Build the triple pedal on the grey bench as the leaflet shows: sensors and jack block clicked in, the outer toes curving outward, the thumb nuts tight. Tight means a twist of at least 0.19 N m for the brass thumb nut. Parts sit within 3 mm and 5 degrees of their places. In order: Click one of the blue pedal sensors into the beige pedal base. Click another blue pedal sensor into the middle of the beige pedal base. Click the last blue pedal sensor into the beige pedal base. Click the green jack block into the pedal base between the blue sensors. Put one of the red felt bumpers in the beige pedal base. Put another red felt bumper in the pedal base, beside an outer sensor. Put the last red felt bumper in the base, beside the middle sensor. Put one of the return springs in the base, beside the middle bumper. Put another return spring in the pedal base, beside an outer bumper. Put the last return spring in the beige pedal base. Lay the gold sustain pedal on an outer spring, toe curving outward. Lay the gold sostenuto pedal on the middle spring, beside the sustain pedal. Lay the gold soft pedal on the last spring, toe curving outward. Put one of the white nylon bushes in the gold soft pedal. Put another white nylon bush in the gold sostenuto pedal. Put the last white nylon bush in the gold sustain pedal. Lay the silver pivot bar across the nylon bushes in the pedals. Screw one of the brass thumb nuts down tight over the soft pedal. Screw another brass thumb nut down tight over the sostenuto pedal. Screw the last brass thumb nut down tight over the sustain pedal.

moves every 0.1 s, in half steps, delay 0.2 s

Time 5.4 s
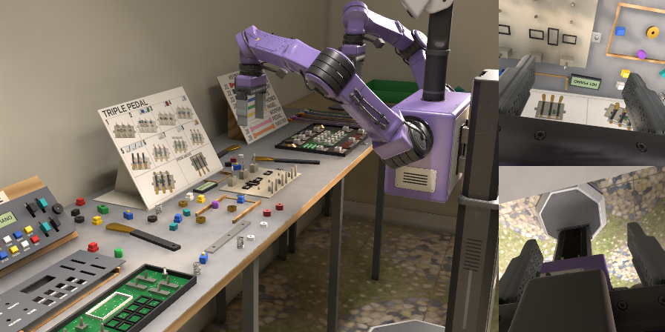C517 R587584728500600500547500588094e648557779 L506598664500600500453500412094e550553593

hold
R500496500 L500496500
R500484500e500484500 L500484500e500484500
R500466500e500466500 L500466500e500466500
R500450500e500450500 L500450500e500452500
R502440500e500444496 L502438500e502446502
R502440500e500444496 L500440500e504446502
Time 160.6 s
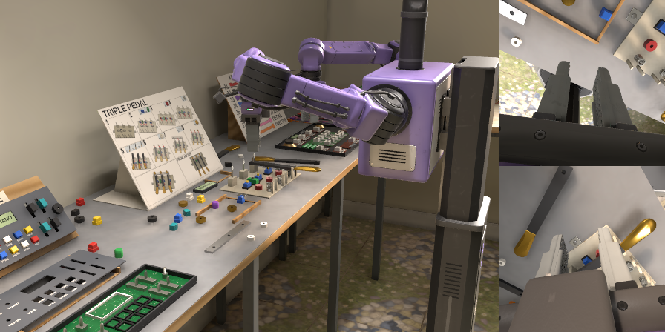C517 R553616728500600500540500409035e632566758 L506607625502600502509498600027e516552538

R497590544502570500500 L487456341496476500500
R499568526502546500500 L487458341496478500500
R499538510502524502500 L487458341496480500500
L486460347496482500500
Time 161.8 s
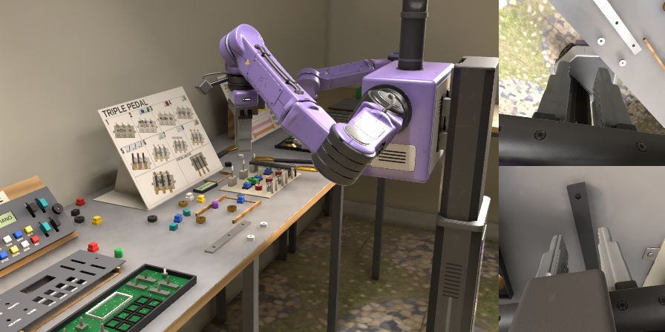C517 R552637739500600500481500402035e633571758 L500590564500600501481499598027e547576507

L499494478
hold
hold
R500502502
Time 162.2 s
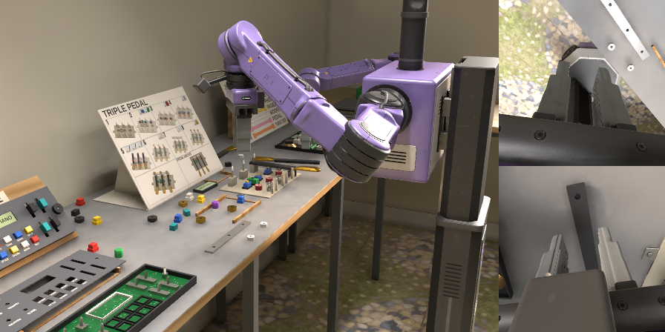C517 R552637739500600500481500402035e633571758 L500588556500600501479499598027e552575505

R500516500
R500536498500498498500 L500500500
R500556498
R500564498
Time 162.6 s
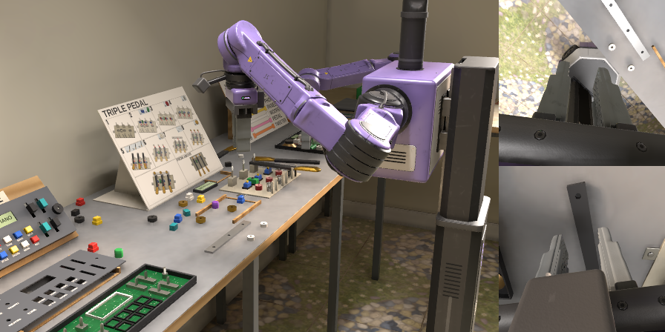C517 R552639739500600500481500402035e633572758 L500588556500600500479500598027e552574505

R500556500
R500538500
R500520500
hold
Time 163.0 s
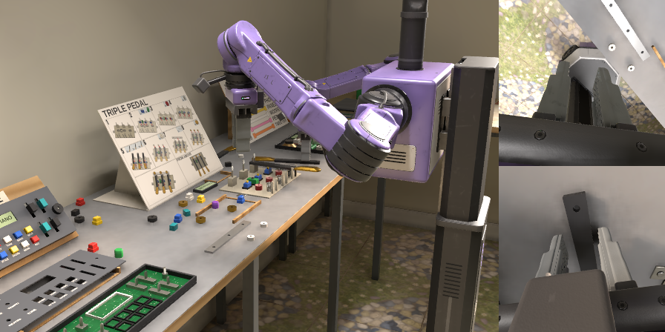C517 R552648738501600500482500402035e631573758 L500588556500600500479500598027e552574505

hold
hold
R500498500500500500464
hold
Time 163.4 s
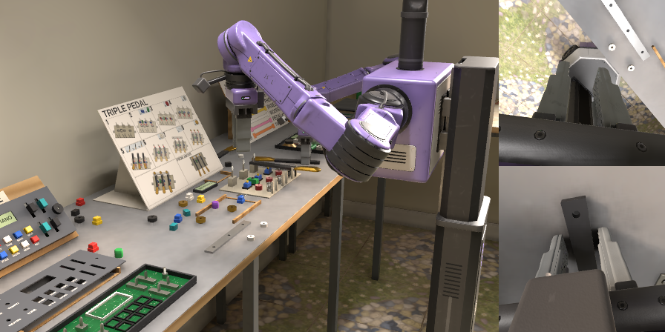C517 R552651738500600500482500402035e630574758 L500588556500600500479500598027e552574505

hold
R500500500
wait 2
R500480500
R502460500
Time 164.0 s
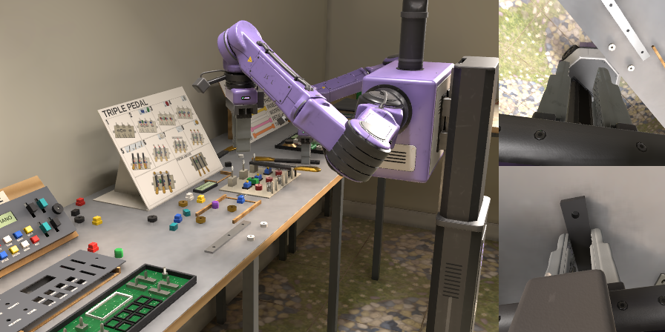C517 R552651738500600500482500402021e630574758 L500588556500600500479500598027e552574505

R504440502
R508434503
R514436504
R518444504500494500500
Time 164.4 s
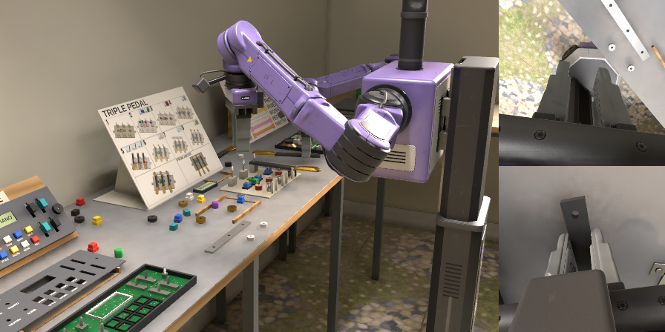C517 R553644739501600500482500402021e632572758 L500588556500600500479500598027e552574505

R520460504500474500500
R518472504500450500500
R518482504500424500500
R517486506500408500500
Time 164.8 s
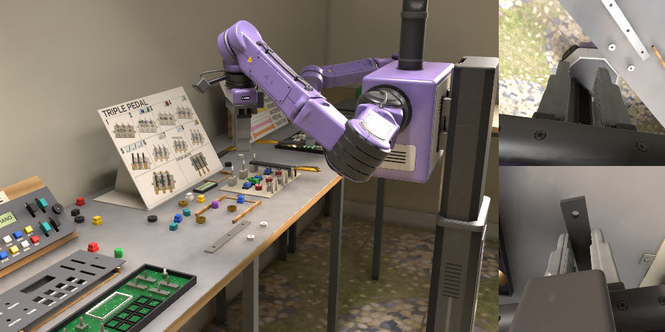C517 R556634739501600500492500400021e636571758 L500588556500600500479500598027e552574505

R517488506500400500500
R518490504500398500500
R518492504500398500500
R517494506498398500500
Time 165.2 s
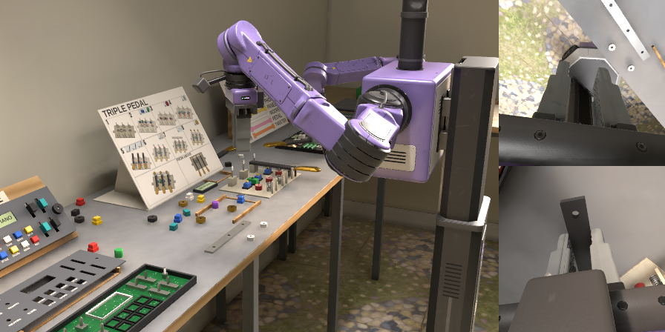C517 R559632740501600500548500412021e640571757 L500588556500600500479500598027e552574505

R517496506498398500500
R517496506498398502500
R520498504500398502500
R520496504500400500500
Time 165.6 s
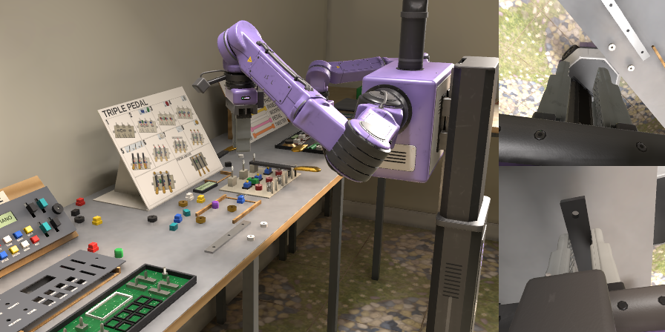C517 R562631741501600500591499459021e644571757 L500588556500600500479500598027e552574505

R522498505500404500500
R519498506498414500500
R518500504498434500500
R514500504498454498500
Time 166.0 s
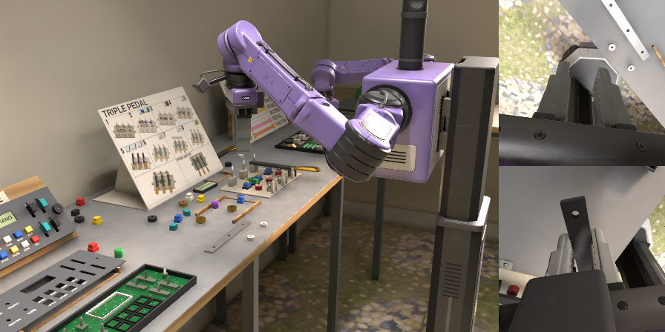C517 R566631742500600501596500528021e649574755 L500588556500600500479500598027e552574505

R508500501500476498500
R504498500500490500500
hold
hold
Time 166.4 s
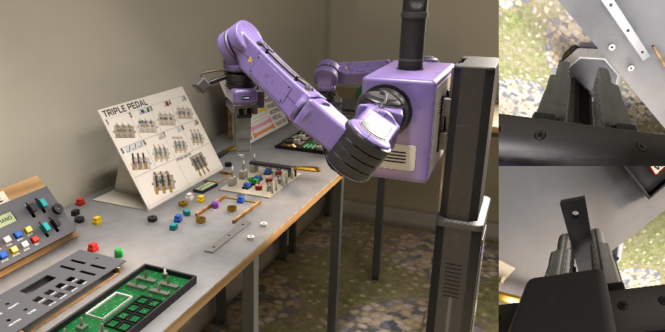C517 R568631743500600500588499547021e651575755 L500588556500600500479500598027e552574505

hold
hold
B500500507
B500500519
R498498500498500498500 L500500498 B500500533
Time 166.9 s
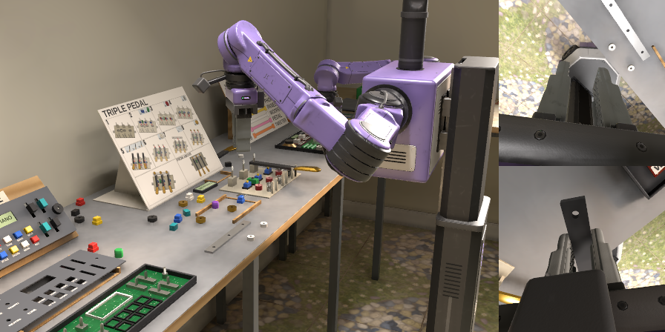C517 R568631743500600500588500547021e651575755 L500588556500600500479500598027e553574505

R498498498 B500500545
L500500496 B500500556
R498500498 B500500566
L502500498 B500500573
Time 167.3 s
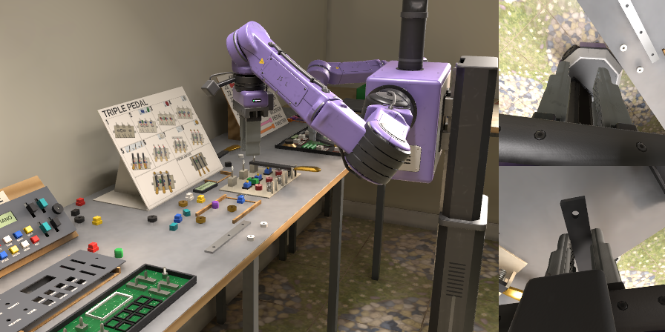C517 R558631738501600500584500554021e640575757 L506588547500600500471500596027e562574500

L502500498 B500500577
R500498498 B500500578
B500500578
B500500575
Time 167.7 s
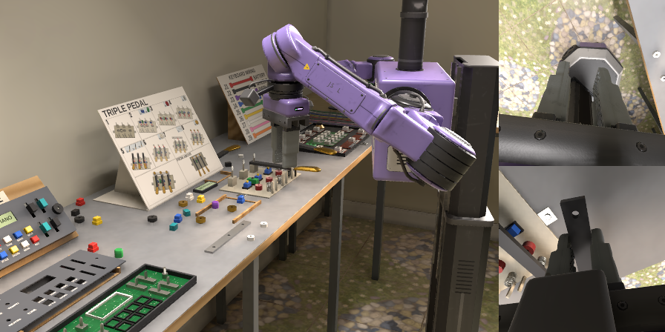C517 R533631721501600500569499572021e604574758 L527588523500600500449500586027e596574490

B500500570
B500500561
B500500551
R502500502 L500500502 B500500540
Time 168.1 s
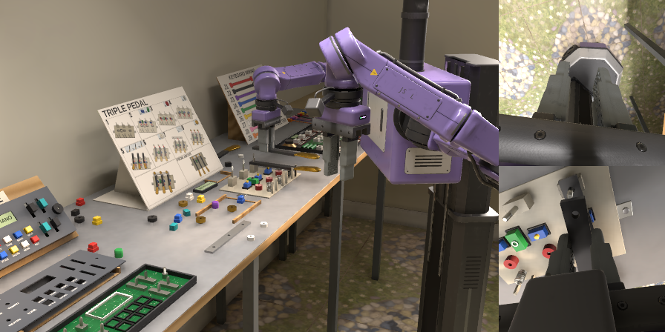C517 R515631703501600500554499584021e582574754 L547588507500600500434500575027e618574489

B500500528
L498500502 B500500514
R502498502
L498500502
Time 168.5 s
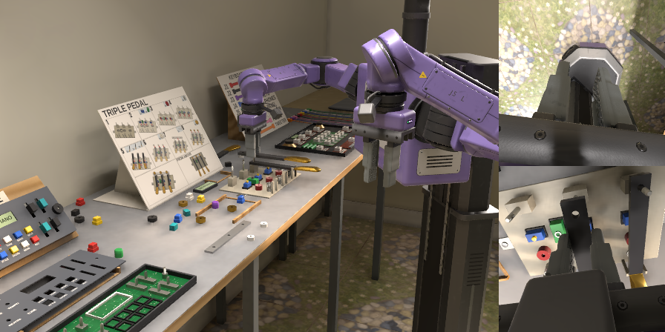C517 R506631690501600501543499590021e565575749 L563588499500600500425500566027e636574490

hold
hold
hold
R504506502500502500500
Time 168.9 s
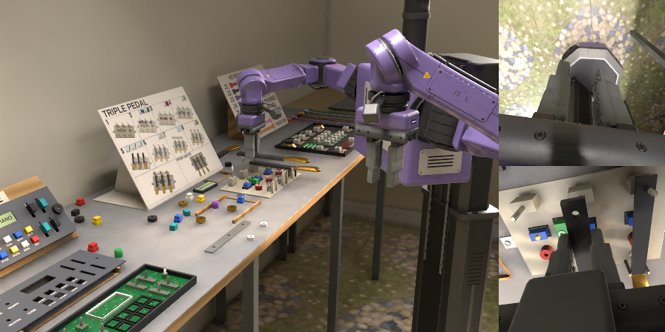C517 R506631690501600500543499590021e565575749 L563588499500600500424500565027e635574490

R507514507
hold
hold
R502500500
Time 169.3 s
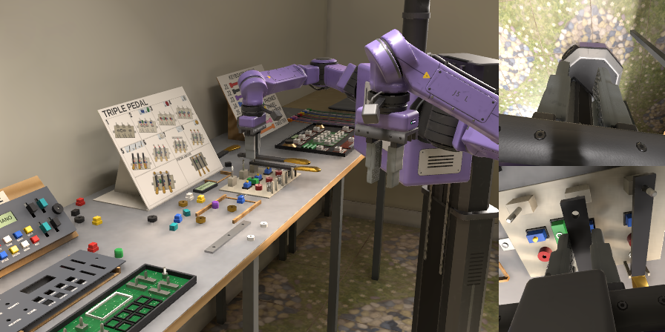C517 R507632691500600501543499590021e566575749 L563588499500600500424500566027e635574490

hold
hold
hold
R502500500498500500500
R502504498
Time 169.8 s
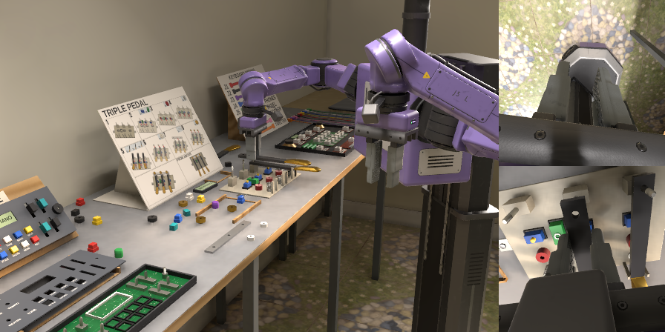C517 R507633691500600501543499590021e567576749 L563588499500600500424500566027e635574490

R502506498
R500510498
R500510500
R500510500
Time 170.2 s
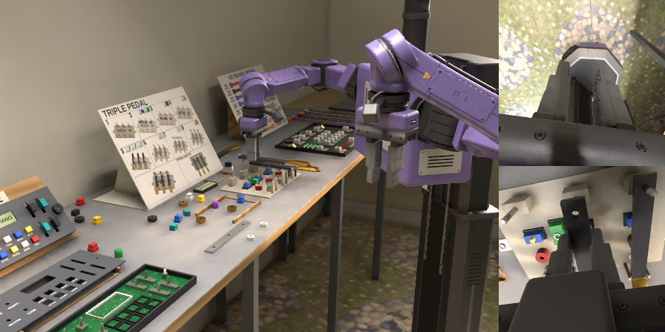C517 R507634691500600500544500590021e567576750 L563588499500600500424500566027e635574490

R500510500
R500510500
R500510500
R500510500
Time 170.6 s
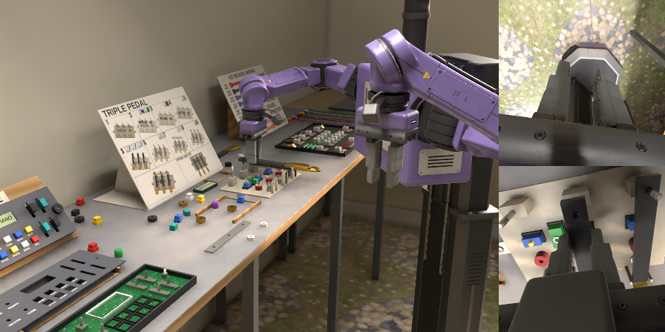C517 R507636691500600500543500590021e567576749 L563588499500600500424500566027e635574490

hold
hold
R502500500
hold
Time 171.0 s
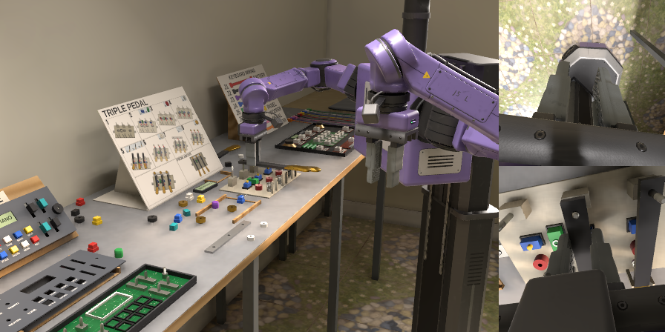C517 R507638691500600500543500590021e567576749 L563588499500600500424500566027e635574490

hold
R500498500500502500500
R500500500
R500502498
R500506498
R500508500
R500510500
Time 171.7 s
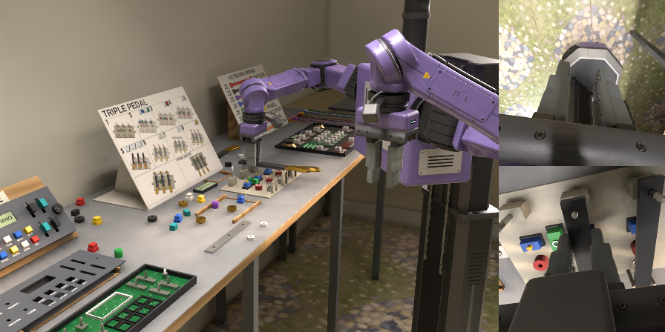C517 R507638691500600500544500590021e567576749 L563588499500600500424500566027e635574490

R500512500
R500512500
R500510500
R500510500
